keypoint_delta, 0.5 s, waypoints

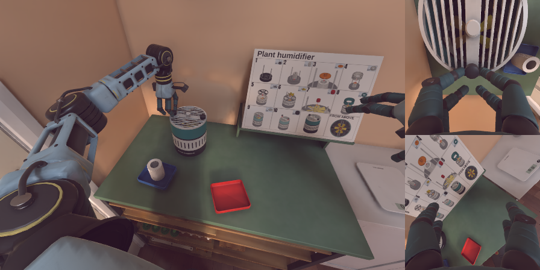R 393 231 263, 24 77 59, 52 41 -75, 112, tips 19 -66 131, 19 66 131, -19 66 131, -19 -66 131. L -142 401 565, 0 100 0, -19 0 -98, 21, tips 19 18 130, 19 -20 131, -19 -14 130, -19 14 130. Base. Head 32 44. Camera 1416, 0 69 72, 100 0 0

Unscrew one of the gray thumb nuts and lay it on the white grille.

R500500500500500500500500500t500500500i500500500m500500500r500500500 L502499489517501518482501482t500491497i500518494m500512495r500488495 B500500500 E499500
